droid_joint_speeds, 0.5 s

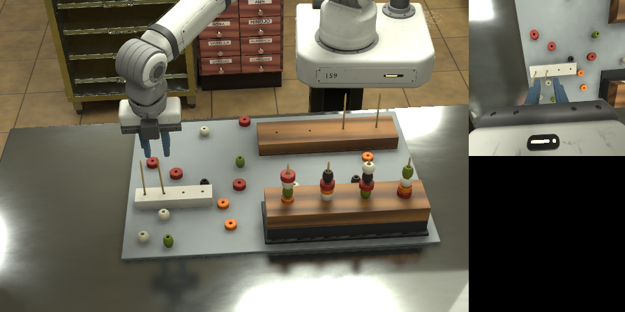R joints 34 56 45 -5 85 -39, 628 -408 1056, -14 -1 -99, -9 100 0, 26. Torso joints 554. Camera 1651 -162 1930, -75 -7 -65, -6 100 -4

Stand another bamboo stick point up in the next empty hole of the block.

[0.01, 0.04, 0.01, 0.02, -0.04, 0.00, 0.76, 0.000]
